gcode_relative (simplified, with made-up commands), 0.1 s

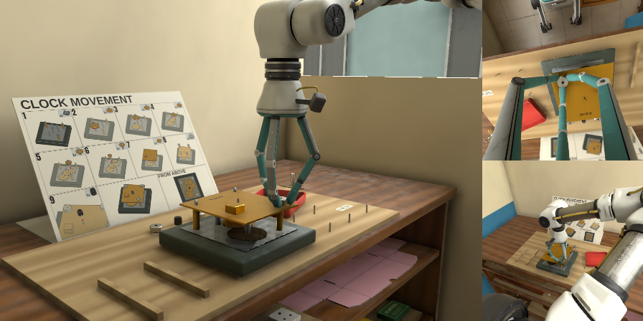R 488 -40 101, 0 0 -100, 66 75 0, 18, tips 0 -15 199, 13 7 200, -13 8 199. Base. Camera 31 577 320, 65 -73 -20, -75 -67 0

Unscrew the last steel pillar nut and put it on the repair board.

G91 G1 X0.0 Y0.0 Z0.0 A0.0 B0.0 C12.4 S3.0
